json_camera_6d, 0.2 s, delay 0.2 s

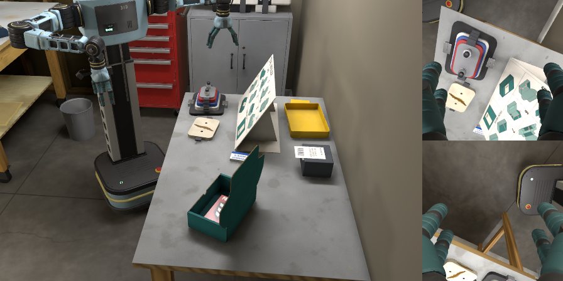R -454 -188 1704, 1 82 58, -46 -51 73, 102, tips 18 -59 131, 19 59 131, -19 59 132, -19 -59 131. L 55 -465 1924, 0 82 58, 97 -15 20, 112, tips 19 66 131, 19 -66 131, -19 -66 131, -19 66 131. Base. Camera 1826, -1 -82 -58
{"right": {"position": [-0.454, -0.188, 1.704], "rotation": [-0.886, 0.272, -0.375, -0.463, -0.508, 0.727], "gripper": 0.102, "thumb": [0.018, -0.059, 0.131], "index": [0.019, 0.059, 0.131], "middle": [-0.019, 0.059, 0.132], "ring": [-0.019, -0.059, 0.131]}, "left": {"position": [0.055, -0.465, 1.924], "rotation": [-0.247, -0.559, 0.792, 0.969, -0.145, 0.200], "gripper": 0.112, "thumb": [0.019, 0.066, 0.131], "index": [0.019, -0.066, 0.131], "middle": [-0.019, -0.066, 0.131], "ring": [-0.019, 0.066, 0.131]}, "base": [0.000, 0.000, 0.000]}

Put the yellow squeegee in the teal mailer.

{"right": {"position": [-0.454, -0.188, 1.704], "rotation": [-0.886, 0.272, -0.375, -0.463, -0.508, 0.727], "gripper": 0.102, "thumb": [0.018, -0.059, 0.131], "index": [0.019, 0.059, 0.131], "middle": [-0.019, 0.059, 0.132], "ring": [-0.019, -0.060, 0.131]}, "left": {"position": [0.055, -0.465, 1.924], "rotation": [-0.247, -0.559, 0.792, 0.969, -0.146, 0.200], "gripper": 0.112, "thumb": [0.019, 0.066, 0.130], "index": [0.019, -0.066, 0.131], "middle": [-0.019, -0.066, 0.131], "ring": [-0.019, 0.066, 0.131]}, "base": [-0.065, 0.053, -0.064]}
